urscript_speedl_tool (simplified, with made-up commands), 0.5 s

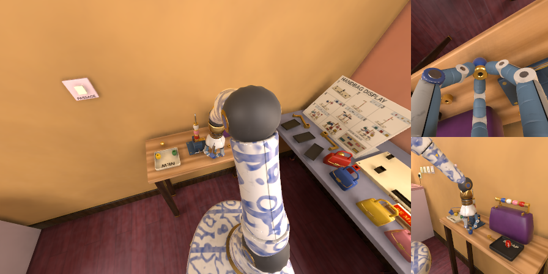R 45 636 440, -1 100 1, -74 -2 68, 16, tips 0 -16 146, 15 9 146, -13 8 146. Camera 675, 0 76 66, 100 0 0

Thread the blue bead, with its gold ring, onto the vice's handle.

speedl(in_tool([-0.002, 0.000, 0.001, 0.00, 0.00, 0.00]), a=5)
rq_move(252)
set_thumb([0.000, 0.000, 0.000])
set_index([0.000, 0.000, 0.000])
set_middle([0.000, 0.000, 0.000])
